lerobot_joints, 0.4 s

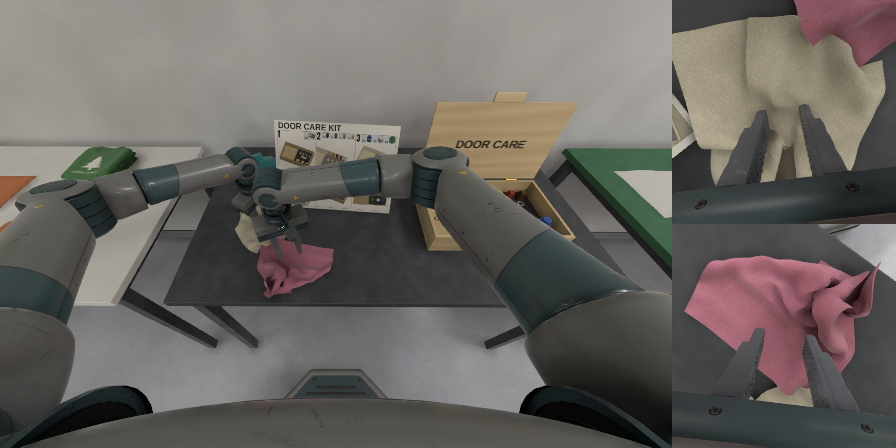R joints 76 -2 -97 89 -104 84 -110, 502 139 68, -1 -1 -100, -38 92 0, 45. L joints 70 38 -89 84 -105 77 -68, 656 257 14, 0 0 -100, -91 43 0, 36. Torso joints 764. Base. Head 0 52. Camera 130 1 682, 61 0 -79, 0 -100 0
{"right_j1.pos": 76.1, "right_j2.pos": -1.6, "right_j3.pos": -96.7, "right_j4.pos": 89.4, "right_j5.pos": -103.7, "right_j6.pos": 84.1, "right_j7.pos": -110.0, "right_grip.pos": 35, "left_j1.pos": 70.1, "left_j2.pos": 37.7, "left_j3.pos": -89.0, "left_j4.pos": 83.6, "left_j5.pos": -104.9, "left_j6.pos": 77.0, "left_j7.pos": -67.6, "left_grip.pos": 28, "t1.pos": 763.9, "forward.pos": 0.0, "left.pos": 0.0, "turn_left.pos": 0.0, "pan.pos": 0.0, "tilt.pos": 51.9}

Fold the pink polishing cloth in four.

{"right_j1.pos": 74.3, "right_j2.pos": -9.8, "right_j3.pos": -95.2, "right_j4.pos": 78.2, "right_j5.pos": -104.6, "right_j6.pos": 84.4, "right_j7.pos": -95.3, "right_grip.pos": 35, "left_j1.pos": 69.7, "left_j2.pos": 37.6, "left_j3.pos": -89.2, "left_j4.pos": 83.2, "left_j5.pos": -105.1, "left_j6.pos": 76.6, "left_j7.pos": -67.9, "left_grip.pos": 28, "t1.pos": 763.4, "forward.pos": 0.0, "left.pos": 0.0, "turn_left.pos": 0.0, "pan.pos": 0.0, "tilt.pos": 51.9}
